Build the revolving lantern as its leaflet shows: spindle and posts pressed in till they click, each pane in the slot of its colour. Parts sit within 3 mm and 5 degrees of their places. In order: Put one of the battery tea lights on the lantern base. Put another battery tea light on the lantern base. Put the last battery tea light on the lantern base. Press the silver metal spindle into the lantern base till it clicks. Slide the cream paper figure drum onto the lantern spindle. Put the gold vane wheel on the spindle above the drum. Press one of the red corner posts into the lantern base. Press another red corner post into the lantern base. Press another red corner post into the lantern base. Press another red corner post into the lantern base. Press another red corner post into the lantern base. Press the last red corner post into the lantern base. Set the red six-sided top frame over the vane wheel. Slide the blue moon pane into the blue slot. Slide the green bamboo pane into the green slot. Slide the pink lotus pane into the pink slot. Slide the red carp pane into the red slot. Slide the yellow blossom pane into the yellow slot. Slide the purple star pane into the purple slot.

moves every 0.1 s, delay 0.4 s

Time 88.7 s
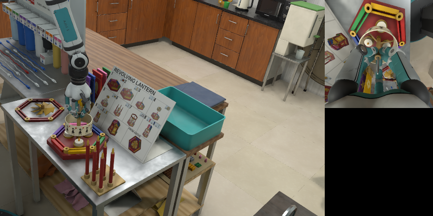C530 R439690541501600501411500546017t500482646i515495647m508512647r491514645l482494647e399534525

hold
hold
hold
hold
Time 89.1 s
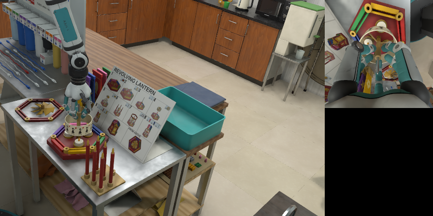C530 R439690541501600501411500546032t500476646i523493646m514520646r486520647l477492646e399534525

R499497499
R499493499
R500486499
R500477499
R499469500
R497464502
R496465505
R494472508
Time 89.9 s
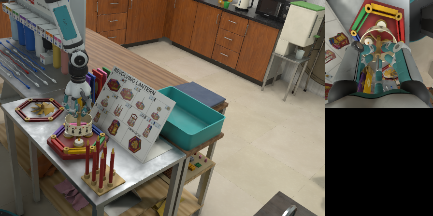C530 R439686540501600501411500546032t500476646i523493646m514520646r486520647l477493646e396530523

R491483511
R487496516500501500500
R482508522500502500500
R476517528500503500500
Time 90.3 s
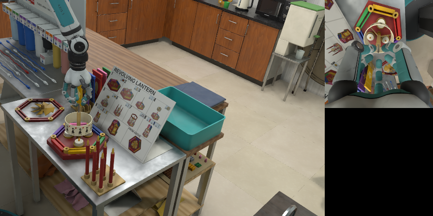C530 R438671542501600501411501546032t500476646i523493646m514520646r486520647l477492646e386522521

R471522531500503500500
R466524533500503501500
R464524533501503501500
R463524533501503500500
